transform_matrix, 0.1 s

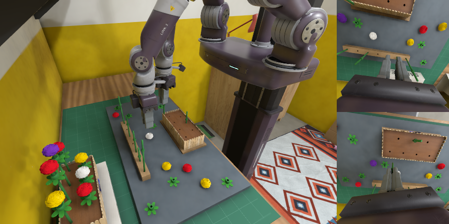R 375 -73 175, 2 1 -100, -27 96 0, 5. L 497 60 188, -2 0 -100, 2 100 0, 18. Base. Camera 643 526 564, -36 -74 -57, -90 44 0
right matrix: -0.961 -0.274 0.019 0.375 -0.274 0.962 0.007 -0.073 -0.020 0.002 -1.000 0.175; gripper: 0.005
left matrix: -1.000 0.023 -0.016 0.497 0.023 1.000 0.004 0.060 0.016 0.004 -1.000 0.188; gripper: 0.018
base: 0.000 0.000 0.000

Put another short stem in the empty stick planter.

right matrix: -0.993 -0.120 0.009 0.330 -0.120 0.993 0.007 -0.064 -0.010 0.006 -1.000 0.168; gripper: 0.000
left matrix: -1.000 0.023 -0.007 0.538 0.023 1.000 0.004 0.045 0.007 0.004 -1.000 0.184
